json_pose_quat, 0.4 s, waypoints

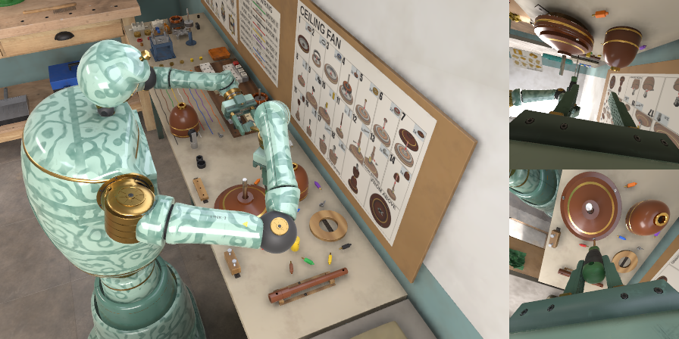R 449 -113 242, 0 0 -100, 79 61 0, 31. L 500 178 184, 10 -95 -30, 99 10 0, 55. Base. Camera 104 -901 1103, 25 67 -70, 93 -36 -1
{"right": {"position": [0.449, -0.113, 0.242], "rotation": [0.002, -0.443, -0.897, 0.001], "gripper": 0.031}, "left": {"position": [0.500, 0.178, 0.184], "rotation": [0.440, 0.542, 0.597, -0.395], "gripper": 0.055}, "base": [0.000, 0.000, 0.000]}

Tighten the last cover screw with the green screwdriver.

{"right": {"position": [0.449, -0.114, 0.240], "rotation": [0.002, -0.444, -0.896, 0.001], "gripper": 0.021}, "left": {"position": [0.500, 0.178, 0.183]}}
